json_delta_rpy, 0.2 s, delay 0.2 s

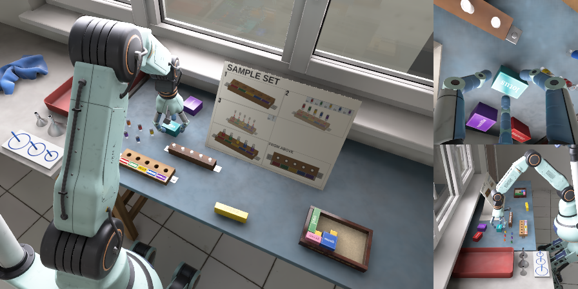R 464 108 38, 0 0 -100, 8 100 0, 58, tips 0 -37 147, 32 18 146, -32 19 146. Base. Camera -130 -317 830, 57 24 -78, 41 -91 2

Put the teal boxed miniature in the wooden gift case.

{"arm": {"grip": 0.32, "thumb": {"thumb_x": 0.0, "thumb_y": 2.5, "thumb_z": 0.0}, "index": {"index_x": -1.6, "index_y": -0.8, "index_z": 0.0}}}
